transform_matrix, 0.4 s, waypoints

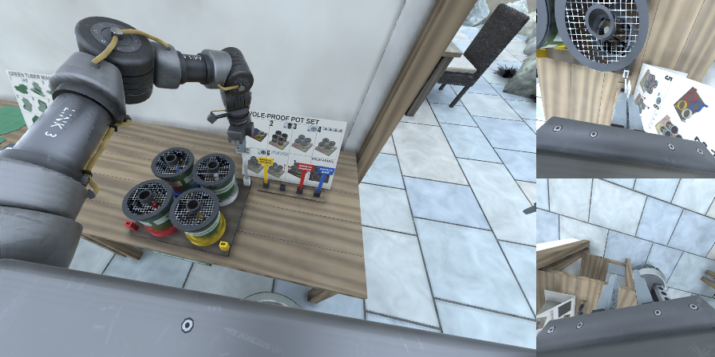R 411 -578 341, 0 0 -100, -91 -42 0, 26. L 626 178 243, 0 0 -100, 100 -7 0, 1. Base. Camera 124 10 751, 60 9 -80, 14 -99 0
right matrix: 0.422 -0.907 -0.003 0.411 -0.907 -0.422 0.001 -0.578 -0.002 0.002 -1.000 0.341; gripper: 0.026
left matrix: 0.071 0.997 -0.004 0.626 0.997 -0.071 0.000 0.178 0.000 -0.004 -1.000 0.243; gripper: 0.001
base: 0.000 0.000 0.000

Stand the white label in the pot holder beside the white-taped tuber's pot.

left matrix: 0.070 0.998 0.001 0.627 0.998 -0.070 0.005 0.178 0.005 0.001 -1.000 0.213; gripper: 0.000
